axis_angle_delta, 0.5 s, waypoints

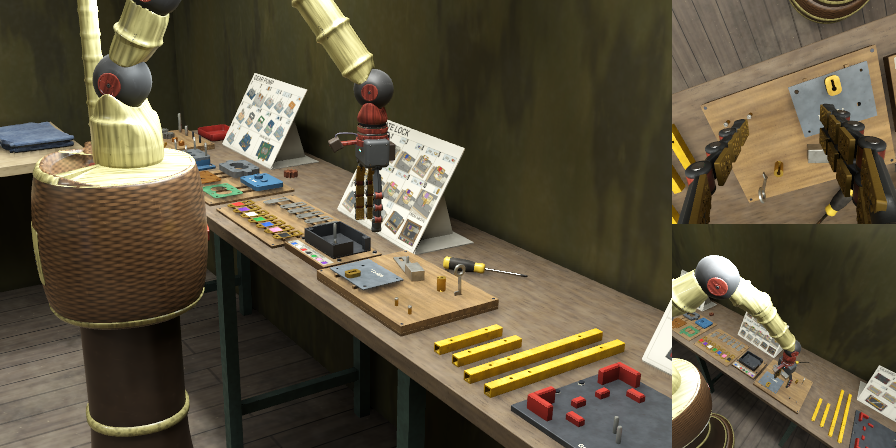R 523 -297 198, -2 0 -100, 3 100 0, 75. Base. Camera -19 -1983 801, 25 91 -33, 96 -27 -1

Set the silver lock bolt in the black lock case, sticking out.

position: 12.6 6.5 -9.8; rotation: 0.00 -0.45 -0.89 1.4; gripper: 6.3
base: 0.0 0.0 0.0
